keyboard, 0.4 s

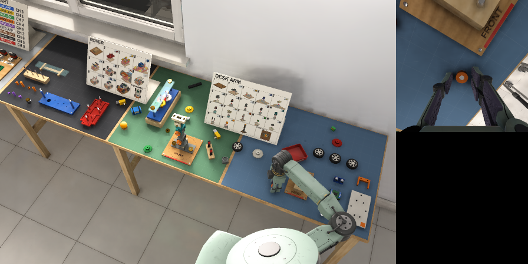R 325 1648 828, 0 100 0, 9 0 -100, 40. Base. Camera 1669, -3 82 57, 100 3 0

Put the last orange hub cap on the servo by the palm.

> x26
